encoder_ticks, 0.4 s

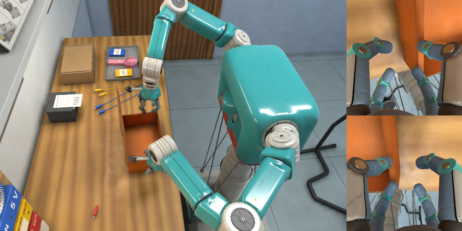R joints 117 43 -104 102 -69 64 28, 449 -87 88, 9 2 -100, -68 -73 -8, 46, tips 0 -30 123, 29 0 123, 0 29 123, -22 0 122. L joints 78 69 -66 115 -79 69 15, 440 186 78, 8 -36 -93, 68 -66 31, 47, tips 0 31 123, 29 0 123, 0 -29 123, -25 0 122. Torso joints 377. Base. Camera 474 725 958, -11 -65 -75, -99 12 3
3383,2533,869,3209,1265,2779,2363,46,0,-30,123,29,0,123,0,29,123,-22,0,122,2940,2831,1298,3352,1150,2837,2224,47,0,31,123,29,0,123,0,-29,123,-25,0,122,377,0,0,2048

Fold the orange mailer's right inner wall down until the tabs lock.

3392,2537,874,3217,1277,2792,2371,46,0,-29,123,30,0,123,0,30,123,-56,0,125,2955,2830,1306,3345,1169,2860,2217,45,0,28,123,30,0,123,0,-30,123,-32,0,123,376,0,0,2048
